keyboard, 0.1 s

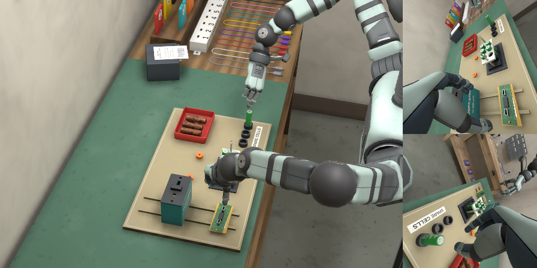R 171 1260 1574, -27 96 2, -8 0 -100, 13, tips 12 22 104, 12 58 106, 6 36 62, -8 34 55. L 71 1238 1179, 0 100 0, 37 0 -93, 60, tips 12 -3 105, 20 -75 105, 5 -76 105, -9 -34 55. Base. Camera 2236, 1 66 75, 100 -2 0

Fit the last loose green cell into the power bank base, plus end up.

R> d1 f7 w4 x1
